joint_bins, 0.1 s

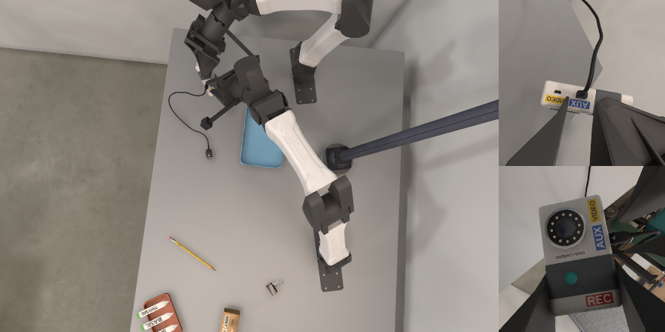R joints -16 -16 122 38 58 16, 368 -282 1006, 63 38 -68, 14 80 58, 60. L joints 67 35 68 28 101 -90, 360 -222 1016, 46 -60 -65, 26 -61 75, 26. Camera 306 118 1845, -3 -13 -99, -99 11 2

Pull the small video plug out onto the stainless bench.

128 128 128 128 128 128 168 128 131 126 127 128 128 89
